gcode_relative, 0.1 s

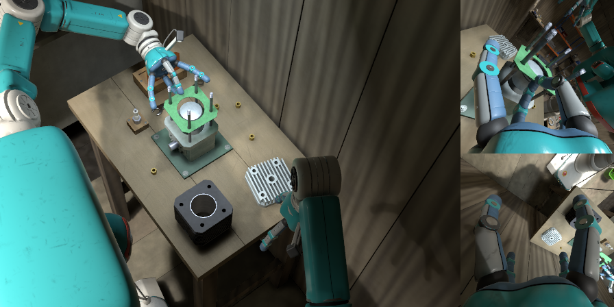R 453 -160 318, 0 0 -100, -1 100 0, 126, tips 0 -73 123, 72 0 123, 0 72 123, -72 0 123. L 425 330 168, 12 -98 -13, 2 -13 99, 0, tips 0 4 121, 75 0 122, 0 -5 122, -75 0 122. Base. Camera 94 -497 1399, 26 43 -86, 89 -45 4

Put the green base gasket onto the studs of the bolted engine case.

T2 G91 G1 X0.5 Y0.1 Z-3.5 A0.3 B0.2 C0.0 S0.1
T2 M100 (thumb) 0.0 9.0 8.5
T2 M100 (middle) 0.0 -12.0 16.5
